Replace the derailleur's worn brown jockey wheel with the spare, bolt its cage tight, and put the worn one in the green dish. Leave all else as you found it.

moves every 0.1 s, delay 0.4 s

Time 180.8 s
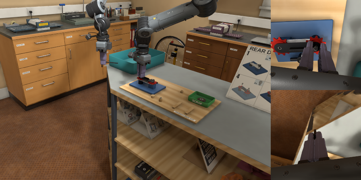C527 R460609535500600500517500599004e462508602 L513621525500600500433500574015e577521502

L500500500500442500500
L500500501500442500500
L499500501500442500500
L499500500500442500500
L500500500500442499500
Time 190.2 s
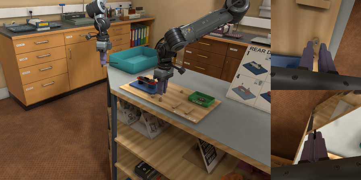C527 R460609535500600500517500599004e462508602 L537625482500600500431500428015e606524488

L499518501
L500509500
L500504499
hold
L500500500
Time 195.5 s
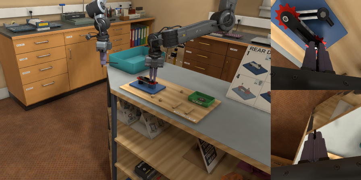C527 R460609535500600500517500599004e462508602 L528621512500600500599500485008e608542519

L500500500499559500500
L500500500500558500500e488483476
L500500500500558500500
L500500500500558500500
L499500500500558500500
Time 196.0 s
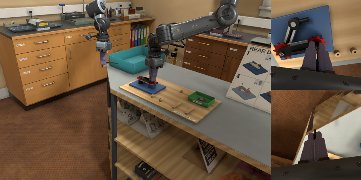C527 R460609535500600500517500599004e462508602 L528621512500600500522500402008e602533502

L500500500500558500500
L500500500500558500500
L500500500500558500500
L500500500500558500500
L500500500499558500500
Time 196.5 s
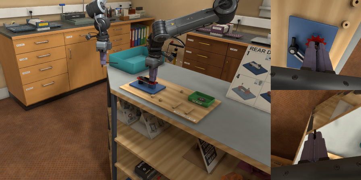C527 R460609535500600500517500599004e462508602 L528621512500600500429500429008e596526494

L500500500499558500500
L500500500500558500500e484481491
L500500500500558500500
L500500500500559500500
L500500500500558500500
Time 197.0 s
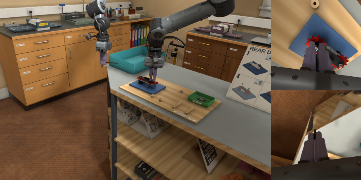C527 R460609535500600500517500599004e462508602 L528621512500600500406500533008e590517488

L500500500500558500500
L500500500500558500500
L500500500500558500500
L500500500500557500500
L500500500500550500500e491490502
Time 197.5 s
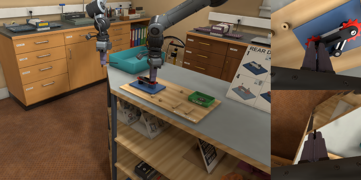C527 R460609535500600500517500599004e462508602 L528621512500600500489500599008e581507484

L500500500500540500510e500500500
L500500500500525500508
L500500500500512500500
hold
L500500500500501500500
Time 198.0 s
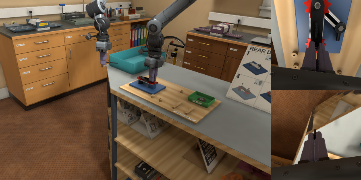C527 R460609535500600500517500599004e462508602 L528621512500600500582500558008e573499484

hold
hold
hold
hold
L500500500500482500500
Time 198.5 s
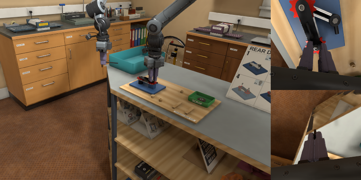C527 R460609535500600500517500599004e462508602 L528621512500600500593500536016e573498484

L500500500500462500500
L500501500500450500500
L500500500500445500500
L500500500500443500500
L500501500500442500500
L500501500500442500500
L500500500499442500500
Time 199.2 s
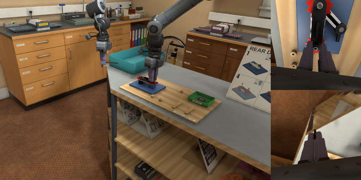C527 R460609535500600500517500599004e462508602 L528621512500600500566500575016e577503484

L500500500500441500500
L500500500500441500500
L500500499500442500500
L499500501500442500500
L500501500500442500500
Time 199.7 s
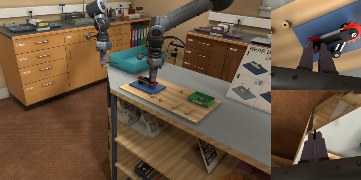C527 R460609535500600500517500599004e462508602 L528621512500600500462500592016e586513486

L500501500500442500500
L501500500500442500500
L500500500500442500500
L500500500500442500500
L500500500500442500500
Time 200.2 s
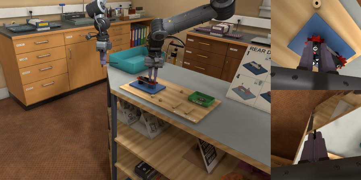C527 R460609535500600500517500599004e462508602 L528621512500600500400500505016e594523491

L500500500500442500500
L499500501500442500500
L499500501500442500500
L500500500500442500500
L500501500500442500500
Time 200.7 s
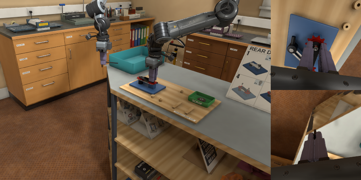C527 R460609535500600500517500599004e462508602 L528621512500600500462500407016e602533502

L500501500500442500500
L500500500500442500500
L500499500500442500500
L500500500499442500500
L499500500499443500500
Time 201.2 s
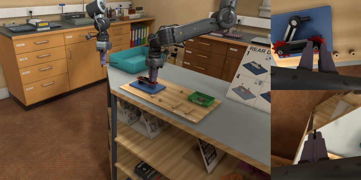C527 R460609535500600500517500599004e462508602 L528621512500600500558500419016e606540514

L499499500499449500500e506502516
L499499500499457500491
L499500500499473501500
L499500501500487501500
hold
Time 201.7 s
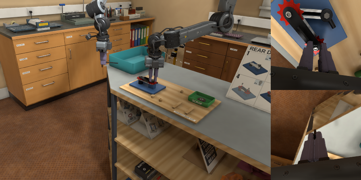C527 R460609535500600500517500599004e462508602 L528621512500600501599499517016e611545530

hold
L500500500
hold
hold
hold
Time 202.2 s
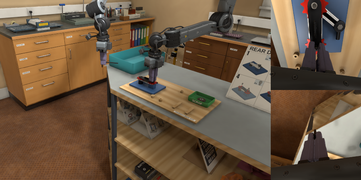C527 R460609535500600500517500599004e462508602 L528621512500600501581500559009e612545534

L500500500499518500500
L500500500499538500500
L500500500500549500500e494497481
L500500500500555500500
L500500499500558500500
L499500499500559500500
L499500499500559500500e489489469
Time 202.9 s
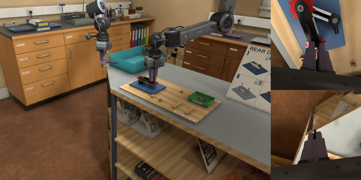C527 R460609535500600500517500599004e462508602 L528621512500600500597500525009e612545531

L499500500499559500500
L499500500499559500500
L499500500500559500500
L499500500500559500500
L499500500500559500500
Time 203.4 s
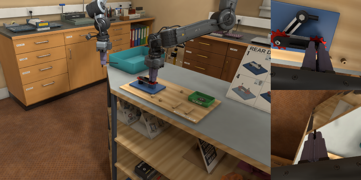C527 R460609535500600500517500599004e462508602 L528621512500600501565500424009e607541517

L499500500500559500500
L499500500500558501500
L499500500500558501500
L499500500500558500500
L499500501500558500500
